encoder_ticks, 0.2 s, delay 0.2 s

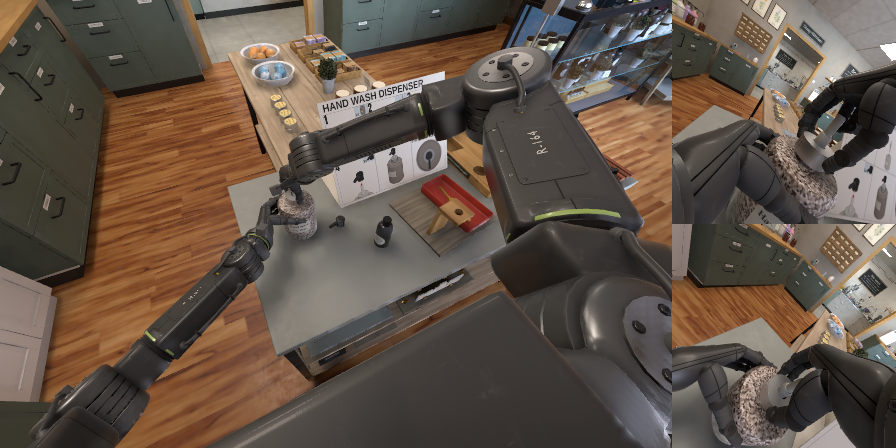R joints 98 37 -118 105 51 -52 79, 558 -119 1004, -2 0 -100, 99 14 -2, 35, tips 11 16 104, 20 63 105, 5 64 105, -9 35 47, -18 35 43. L joints 35 16 -66 82 -27 -17 149, 560 -108 958, 20 -95 -26, -98 -20 0, 81, tips 13 14 102, 18 -88 105, 4 -87 105, -11 -84 103, -23 -83 88. Torso joints 821. Base. Head -25 54. Camera 120 -31 1482, 53 -25 -81, -42 -91 0
3159,2472,704,3239,2628,1457,2946,35,11,16,104,20,63,105,5,64,105,-9,35,47,-18,35,43,2448,2235,1295,2983,1741,1850,3738,81,13,14,102,18,-88,105,4,-87,105,-11,-84,103,-23,-83,88,821,0,0,2048,1765,2663

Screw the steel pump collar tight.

3183,2254,660,3094,2822,1104,3533,20,16,48,93,18,46,101,5,48,100,-9,35,47,-18,35,43,2440,2229,1308,2977,1750,1855,3718,74,11,3,104,17,-83,106,4,-86,106,-11,-81,104,-24,-85,88,822,0,0,2048,1765,2662
